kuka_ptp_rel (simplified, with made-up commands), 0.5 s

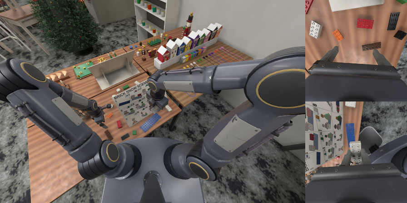R joints -42 23 -3 115 -17 56 94, 324 -22 312, 0 0 -100, -69 -73 0, 30. L joints 20 32 -14 123 -33 18 -67, 325 360 112, 0 0 -100, -92 -39 0, 110. Torso joints 575. Base. Head 0 58. Camera 41 1 834, 53 0 -85, 0 -100 0

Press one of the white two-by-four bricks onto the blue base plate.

R: PTP_REL {A1 -5.09, A2 18.46, A3 -1.76, A4 2.81, A5 -2.40, A6 -19.88, A7 10.86}
R: GRIP(0.8)
